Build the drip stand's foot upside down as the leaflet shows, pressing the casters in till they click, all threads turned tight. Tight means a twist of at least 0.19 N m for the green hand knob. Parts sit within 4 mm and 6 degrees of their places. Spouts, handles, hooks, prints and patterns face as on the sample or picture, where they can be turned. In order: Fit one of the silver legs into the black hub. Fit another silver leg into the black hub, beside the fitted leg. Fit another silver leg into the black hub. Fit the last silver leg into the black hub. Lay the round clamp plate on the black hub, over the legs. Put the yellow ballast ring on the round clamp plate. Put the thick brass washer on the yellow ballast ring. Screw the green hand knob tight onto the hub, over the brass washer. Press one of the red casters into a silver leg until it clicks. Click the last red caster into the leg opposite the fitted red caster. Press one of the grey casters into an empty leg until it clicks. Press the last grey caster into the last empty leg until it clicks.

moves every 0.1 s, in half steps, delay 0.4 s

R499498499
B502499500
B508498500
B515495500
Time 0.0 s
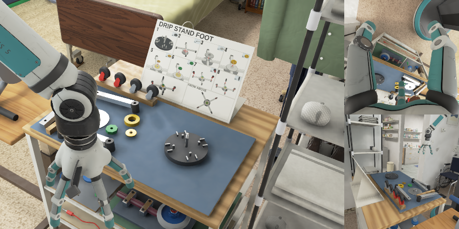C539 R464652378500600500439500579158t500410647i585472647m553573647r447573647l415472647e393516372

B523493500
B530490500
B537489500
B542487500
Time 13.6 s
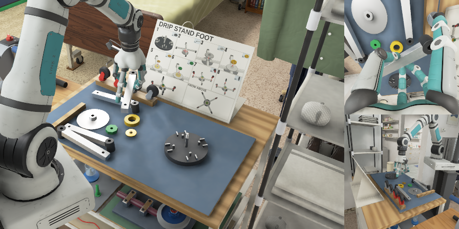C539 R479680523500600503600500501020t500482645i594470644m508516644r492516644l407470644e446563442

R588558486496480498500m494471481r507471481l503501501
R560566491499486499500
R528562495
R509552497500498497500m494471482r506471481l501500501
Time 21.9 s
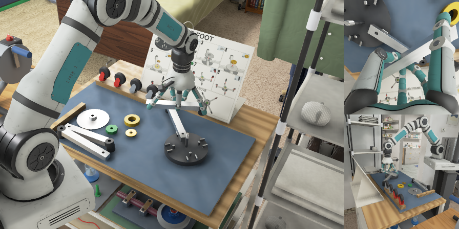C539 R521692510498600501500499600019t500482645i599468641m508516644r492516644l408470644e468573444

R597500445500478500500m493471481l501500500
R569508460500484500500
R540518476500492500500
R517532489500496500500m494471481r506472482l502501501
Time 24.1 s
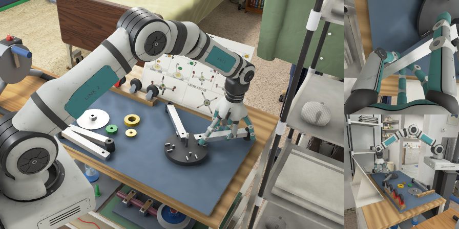C539 R556705491496600497474502597019t500481645i599468641m509515644r492515644l411471645e488590441

R499506496
R500508494t500535472r500471483
R500508497
R500506497m500470483r499471483
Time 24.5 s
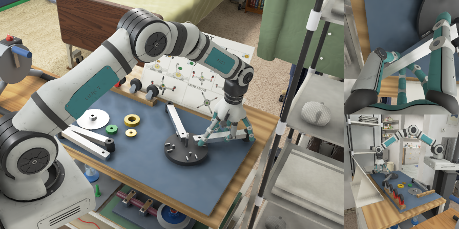C539 R556707492496600497474502597020t500481645i599468641m509515644r491515644l411471645e489591441

R499504499
hold
Rm501470483
hold
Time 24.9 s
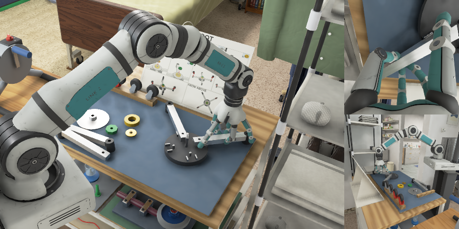C539 R556710491496600497474502597020t500481645i599468641m509515644r491515644l411471645e489592441

Rm502470483r498471484
R500500497t500520488m497485492r503486492
R500498497t500501500i501500500m499500500r500499500
Rt500499500m500501500r499500500
R500496497m501500500r499500500
R500494497t500500499m502500500r499500500
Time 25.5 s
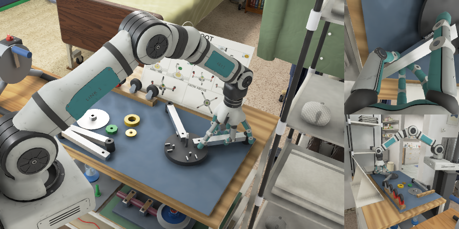C539 R556710491496600497474502597020t500480645i599468641m509515644r491515644l411471645e489592442

R500488497t500500499i499500501m502500500r498500500
R497470497t500498499m503502500r497502500
R494444497t500498499i499500501m503502499r497502499
R479426498501504499500
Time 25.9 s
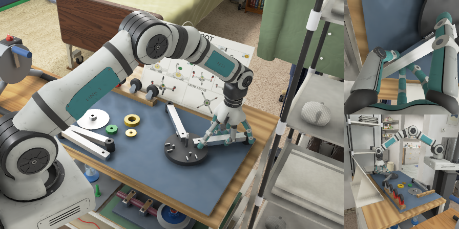C539 R556709491496600497474502597024t500478646i599468640m509517645r491517645l411471645e489592441

R453418497503510494500t500498501i506498495m503503501r498503501l489496494
R422428499506516492500i509497493m503503502r497503502l485495491
R395448499508522488500t500498501i507497494l482494488
R378472496506524486500t500499501i512496490m502502501l488496491
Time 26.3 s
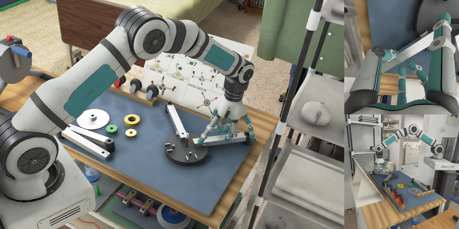C539 R554700491496600497475502597029t500476645i599468641m512518644r488518644l411471645e486586439

R373488495506526486500r499501501l490497492
R371496497506526486500r499501501
R371498497506526486500i504499496l496498496
R371498497503526486500i502499498l498499498
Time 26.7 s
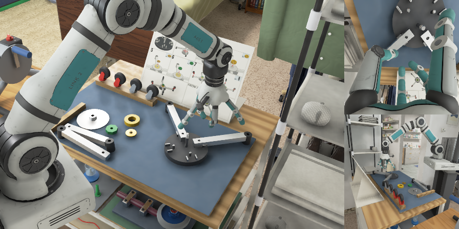C539 R534688491505600502489499599035t500474646i604466637m515521646r485521646l394466635e469567433

R371500497503528486500
R373500498503528486500
R371498497502528485500l499500500
R373498498502528485500
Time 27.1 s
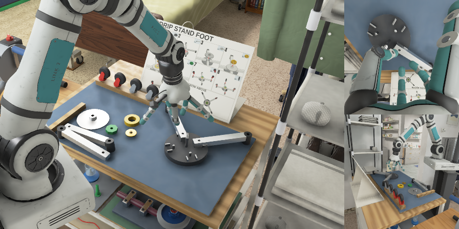C539 R503688491519598503511495599037t500474647i612464630m515522646r485522647l388463630e452557428

R373500498502528485500
R373502498501528486500
R373502498499528484500
R381510499498526486500
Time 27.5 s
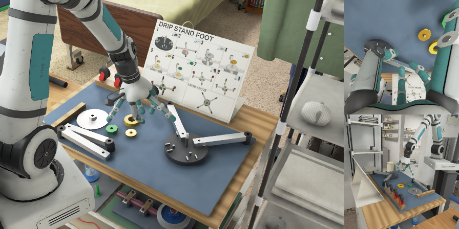C539 R476688491531595500529490595037t500474647i613463629m515522646r485522647l387463629e438553425

R395524499498524489500
R424530497499518493500
R456526497499510496500
R482514498
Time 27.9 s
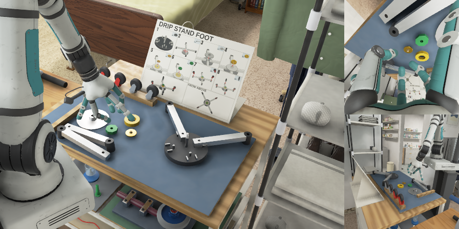C539 R453689491541591494543487589037t500474647i613463629m515522646r485522647l387463629e427554429

R494504500499502501500
hold
hold
hold
